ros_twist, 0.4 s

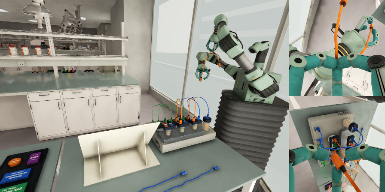R 383 -99 397, -7 54 -84, -5 83 55, 30, tips 0 -23 132, 20 11 132, -20 11 133. L 338 -134 643, 3 -42 -91, -7 91 -42, 0, tips 0 8 133, 7 -5 133, -8 -4 133. Base. Camera 570 1233 658, 23 -92 -33, -97 -26 4

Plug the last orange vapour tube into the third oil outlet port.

right_twist: {linear: {x: 0.003, y: 0.001, z: -0.003}, angular: {x: 0.06, y: 0.01, z: 0.02}}
right_gripper: {position: 0.030}
right_thumb: {thumb_x: 0.000, thumb_y: 0.000, thumb_z: 0.000}
right_index: {index_x: 0.000, index_y: 0.000, index_z: 0.000}
right_middle: {middle_x: 0.000, middle_y: 0.000, middle_z: 0.000}
left_twist: {linear: {x: 0.000, y: 0.000, z: 0.000}, angular: {x: 0.00, y: 0.00, z: 0.00}}
left_gripper: {position: 0.012}
left_thumb: {thumb_x: 0.000, thumb_y: 0.000, thumb_z: 0.000}
left_index: {index_x: 0.000, index_y: 0.000, index_z: 0.000}
left_middle: {middle_x: 0.000, middle_y: 0.000, middle_z: 0.000}
cmd_vel: {linear: {x: 0.000, y: 0.000}, angular: {z: 0.000}}
